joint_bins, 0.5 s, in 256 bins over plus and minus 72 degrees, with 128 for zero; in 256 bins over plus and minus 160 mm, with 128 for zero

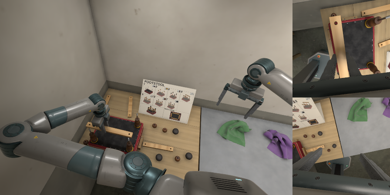R joints 113 9 -90 80 -68 97 -108, 603 32 516, 0 0 -100, 0 -100 0, 128. L joints 69 119 -84 130 -90 73 123, 229 600 271, 0 0 -100, 93 36 0, 31. Torso joints 842. Base. Camera -55 121 1176, 54 35 -76, 57 -82 3

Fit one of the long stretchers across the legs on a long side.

128 128 128 127 128 129 127 255 128 130 126 130 127 127 128 2 125 128 128 128
